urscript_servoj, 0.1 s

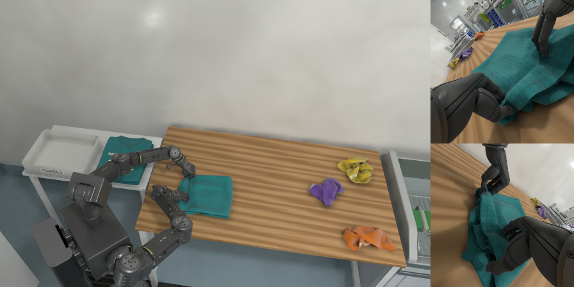R joints 71 -9 -102 74 30 -81 101, 514 147 31, 11 -1 -99, 99 -9 11, 62, tips 13 2 105, 17 77 106, 3 77 105, -11 77 102, -23 77 91. L joints 64 34 -68 49 100 -57 -57, 645 240 35, 0 0 -100, -54 84 0, 5, tips 15 -23 104, 18 -42 106, 2 -40 105, -10 -37 101, -23 -40 92. Torso joints 715. Base. Camera -52 -833 1651, 44 54 -72, 79 -61 3
servoj([1.2375, -0.1531, -1.7887, 1.2895, 0.5230, -1.4189, 1.7672]) # right
rq_move(57) # right
set_thumb([0.013, 0.002, 0.105]) # right
set_index([0.017, 0.077, 0.106]) # right
set_middle([0.003, 0.077, 0.105]) # right
set_ring([-0.011, 0.077, 0.102]) # right
set_little([-0.023, 0.077, 0.091]) # right
servoj([1.1156, 0.5999, -1.1921, 0.8581, 1.7524, -0.9903, -0.9914]) # left
rq_move(238) # left
set_thumb([0.015, -0.023, 0.104]) # left
set_index([0.018, -0.042, 0.106]) # left
set_middle([0.002, -0.040, 0.105]) # left
set_ring([-0.010, -0.037, 0.101]) # left
set_little([-0.023, -0.040, 0.092]) # left
set_torso([0.715])
set_base([0.000, 0.000, 0.0000])

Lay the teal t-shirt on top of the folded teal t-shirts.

servoj([1.2354, -0.1587, -1.7905, 1.2757, 0.5230, -1.4059, 1.7575]) # right
rq_move(58) # right
set_index([0.018, 0.077, 0.106]) # right
set_little([-0.023, 0.078, 0.090]) # right
servoj([1.1155, 0.5995, -1.1920, 0.8572, 1.7527, -0.9903, -0.9918]) # left
rq_move(255) # left
set_thumb([0.017, -0.058, 0.089]) # left
set_index([0.015, -0.022, 0.095]) # left
set_middle([0.004, -0.031, 0.100]) # left
set_ring([-0.010, -0.036, 0.100]) # left
set_base([0.000, 0.000, 0.0004])
